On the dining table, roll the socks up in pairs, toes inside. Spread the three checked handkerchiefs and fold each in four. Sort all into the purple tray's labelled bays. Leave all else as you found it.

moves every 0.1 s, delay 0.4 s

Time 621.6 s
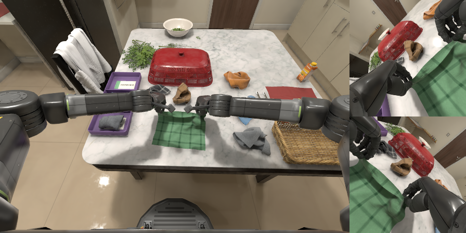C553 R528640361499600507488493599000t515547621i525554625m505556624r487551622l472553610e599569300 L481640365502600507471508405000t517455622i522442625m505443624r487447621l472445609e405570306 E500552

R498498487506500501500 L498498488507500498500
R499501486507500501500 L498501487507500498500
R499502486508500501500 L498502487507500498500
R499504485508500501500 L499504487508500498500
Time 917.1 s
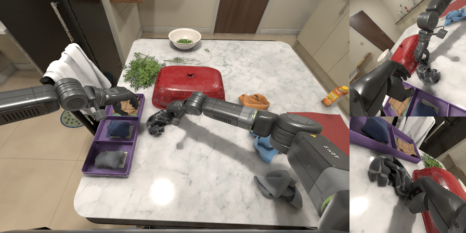C553 R498655365503600507425498566000t517546620i521559623m504560623r487560622l473562609e578589303 L453618349513598513430518431029t514475624i521431625m504431625r488430621l472428609e372553279 E500552

Rt500502500i500495499r500498500l500499500
Rt500500501i500496499m500499500l500499500
Rt500499501
Rt500501500i500496499r500499500l500499500
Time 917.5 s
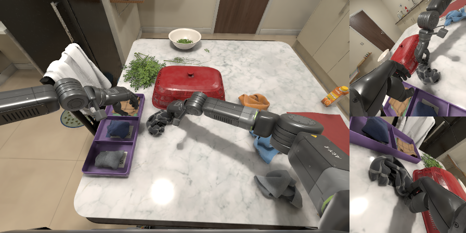C553 R499655364503600507425498566000t516546620i521560624m504558624r487557622l472559609e579589303 L453618349513598513430518431029t514475624i521431625m504431625r488430621l472428609e372553279 E500552

Rt500504499i500495499m500498500l500499500
Rt501510496i500492498m500497499
Rt501513494i499490497m500496499r500499500l500499500
Rt502516492i499488496m500495498l500499500
Rt502518491i499487495m500494498r500499500l500499500
Rt503520489i499485494m500494497
R502502499t503520489m500494497r500499500l500499500
Rt503520489
Rm501494498
Ri500484494
hold
Rt503521489r500499500l500499500
hold
R502500498 L501498499499500500500
R502490497501501500500 L500497497497500498500
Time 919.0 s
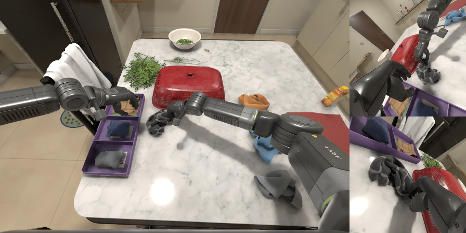C553 R499655365503600507425498566000t516547621i521558625m504555624r487554622l472556609e579589303 L453618349513598513430518431029t514475624i521431625m504431625r488430621l472428609e372553279 E500552

R502480496501502501500m500494497 L500495496495500497500e499493499
R502471496502502502500 L500494495494500496500
R503469496502502502500i499483493 L500493494494500496500
R503468495502503503500 L500495494493500495500
R502467494502505505500 L500494495493499495500t501501500m500499500r500499500l500499500
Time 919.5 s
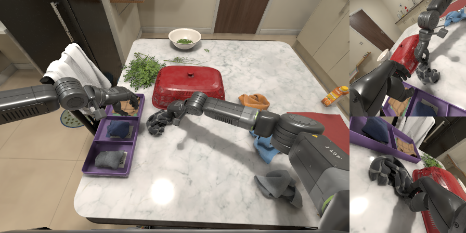C553 R499653364503600507426497567000t516548621i521559625m504555624r487553622l472555609e581588302 L453618349514598510430517431029t514475624i521431625m504431625r488430621l472428609e372552279 E500552

R502465493502506505500 L500495494492499494500
R503465492502506505500 L500495494492499494500i500499500
R502464492502506506500e512491498 L501495495492499494500
R503463492502506506500 L501496494492499495500
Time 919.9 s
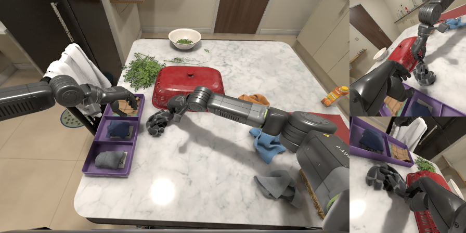C553 R499640362500599510429493570000t516549620i522559625m504555624r487553622l472555609e586585302 L453616347521598501431515429029t515475624i521431625m504431625r488430621l472428609e371551278 E500552

R503463492502505506500 L501496494492499494500
R504464491503506505500 L500496494492499494500
R505464491503507505500 L500496495493498494500
R507463491502508505500 L501496494493498494500t500501500m500499500r500499500l500499500
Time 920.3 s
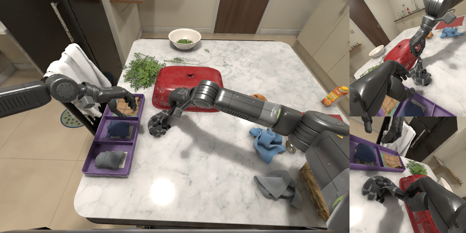C553 R500628360494599513435486575000t516549620i522559625m504555624r487553622l472555609e590583301 L453615345528596491433513427031t515476624i521430625m504430625r488429621l472428609e371552277 E500552

R510463491502508506500 L502496494493498494500
R512463490503508506500 L503497494492498494500i500499500
R513463490503509505500e512489498 L503497494492497494500
R514463491502509505500 L503497494493497493500t500501500
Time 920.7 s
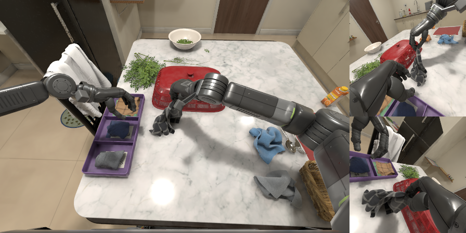C553 R501613357487598518443478579000t516549620i522559625m504555624r487553622l472555609e594581300 L453613342536591481435510424031t515476624i521430625m504430625r488429621l472428609e370554276 E500552

R513464491502508505500 L503497494493498493500
R512464491502508505500 L503498494493498494500m500499500r500499500l501499500
R511464492502508505500 L504498494493498494500
R510464494503507504500 L505498494493498493500i500499500l500499500
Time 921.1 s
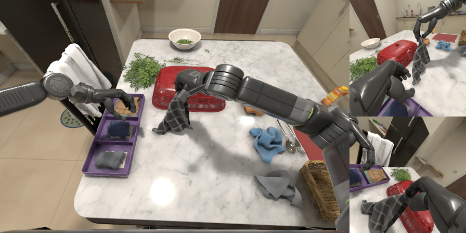C553 R505596353482595524457470585000t516549620i522559625m504555624r487553622l472555609e599576298 L454612339546584472439507421033t515477624i521429626m504429625r488429622l472427609e370556275 E500552

R509465494503507504500 L505498494492498493500
R508465494502507504500 L506498494492498494500t500501501l500499500
R508466494502507504500e500483505 L506498494493498494500e500501500
R507469495502506503500 L506498494494498494500t500501500
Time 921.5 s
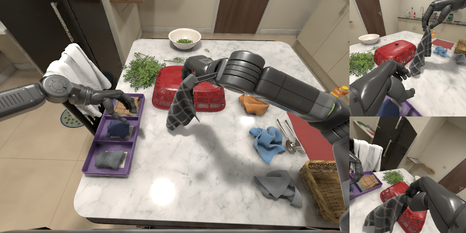C553 R510583351478593528468466588000t516549620i522559625m504555624r487553622l472555609e601572298 L456611337553578466442504419034t515477624i521429626m504428625r487428622l473426609e370557275 E500552

R505481497 L504498496496498496500
R502493498
hold
hold
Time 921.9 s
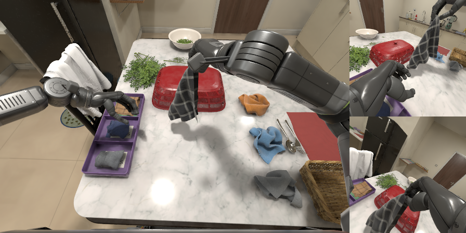C553 R513569349476591534479461590000t516549620i522559625m504555624r487553622l472555609e602567300 L458610335561568460444501417035t515478625i521428626m504428625r487428622l473425609e370558274 E500552

B499500500
R501499499 B493500500
B482500500
B469500500
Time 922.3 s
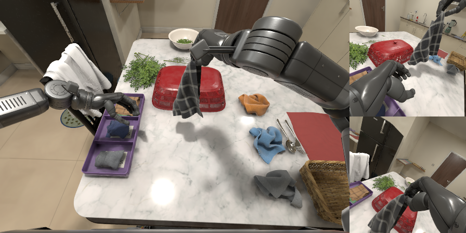C553 R514564348476590536482460590000t516549620i522559625m504555624r487553622l472555609e601564301 L459610334564564458446500416036t515479624i521428626m504428625r487428622l473425609e370559274 E500552

B457500500
B448500499
B443500499
B441500500
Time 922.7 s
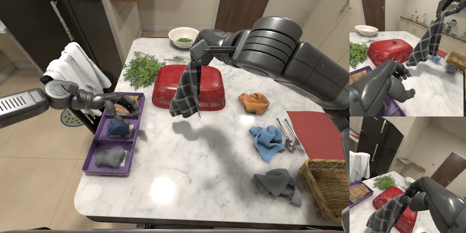C553 R514564347476591535482460590000t516549620i522559625m504555624r487553622l472555609e602564296 L459610333564564458446499416036t515479624i521428626m504428625r487428622l473425609e369558269 E500552

B441500500
L501500501 B445500499
B451500499
B461500500
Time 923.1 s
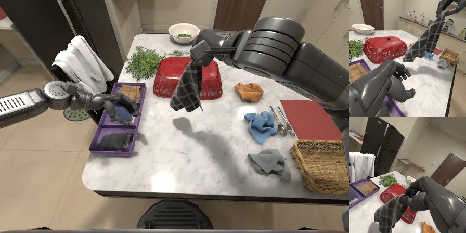C553 R514563347476590536482459590000t516549620i522559625m504555624r487553622l472555609e602564301 L459609333564565459446500416036t515479624i521428626m504428625r487428622l473425609e369559274 E500552

B472500500
B486500500
hold
hold
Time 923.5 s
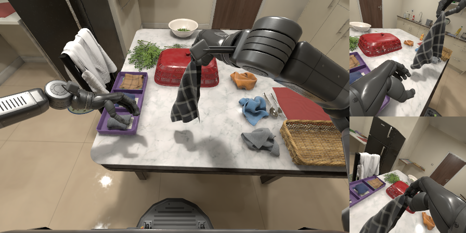C552 R514564349476590536482460590000t516549620i522559625m504555624r487553622l472555609e601564300 L459610335564565459446500416036t515479624i521428626m504428625r487428622l473425609e370559274 E500552

hold
hold
hold
hold
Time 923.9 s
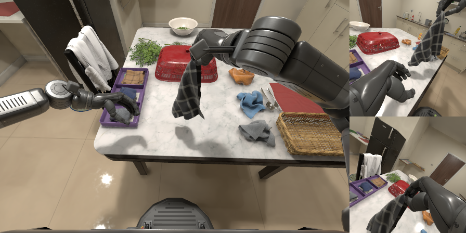C552 R514564349476590536482460590000t516549620i522559625m504555624r487553622l472555609e601564302 L459610335564565459446500416036t515479624i521428626m504428625r487428622l473425609e370559276 E500552

hold
hold
hold
hold
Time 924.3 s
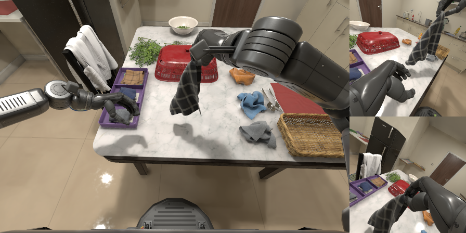C553 R514564348476590536482460590000t516549620i522559625m504555624r487553622l472555609e601564300 L459610334564564458446500416036t515479624i521428626m504428625r487428622l473425609e370559274 E500552

hold
hold
hold
hold
